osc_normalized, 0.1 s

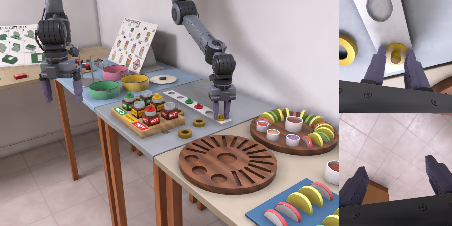R 546 -276 195, 5 0 -100, 49 87 2, 94. L 541 295 27, 0 0 -100, 23 97 0, 32. Base. Camera 1561 -265 573, -86 29 -42, 33 94 -3

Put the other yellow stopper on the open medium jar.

[0.000, 0.000, 0.000, 0.000, 0.000, 0.000, -1.00, 0.000, 0.000, 0.000, 0.000, 0.000, 0.000, 1.00, 0.000, 0.000, 0.000]
